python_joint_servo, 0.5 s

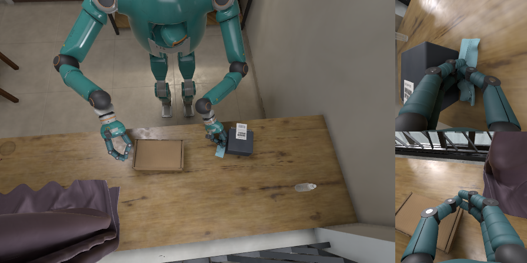R joints 56 53 -28 103 35 -58 125, 671 -211 547, 80 22 -55, 26 -97 -1, 0, tips 0 -6 145, 12 3 146, -12 3 146. L joints 53 28 -35 92 -3 -94 106, 611 224 392, 58 41 -71, -21 -76 -61, 0, tips 0 5 145, 12 0 146, -12 3 145. Torso joints 438. Base. Camera 866 31 1354, -32 7 -94, 9 99 5
right.servo_j([0.979, 0.918, -0.485, 1.798, 0.618, -1.015, 2.176])
right.gripper.move(0.000)
right.move_thumb(0.000, -0.006, 0.145)
right.move_index(0.012, 0.003, 0.146)
right.move_middle(-0.012, 0.003, 0.146)
left.servo_j([0.919, 0.488, -0.602, 1.608, -0.049, -1.639, 1.848])
left.gripper.move(0.000)
left.move_thumb(0.000, 0.005, 0.145)
left.move_index(0.012, 0.000, 0.146)
left.move_middle(-0.012, 0.003, 0.145)
torso.move(0.438)
base.move(0.000, 0.000, 0.000)

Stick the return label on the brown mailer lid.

right.move_thumb(0.000, -0.005, 0.144)
right.move_index(0.012, 0.002, 0.145)
right.move_middle(-0.012, 0.002, 0.145)
left.servo_j([0.934, 0.477, -0.601, 1.629, -0.053, -1.678, 1.838])
left.move_thumb(0.000, -0.008, 0.138)
left.move_index(0.012, 0.009, 0.141)
left.move_middle(-0.012, 0.009, 0.141)
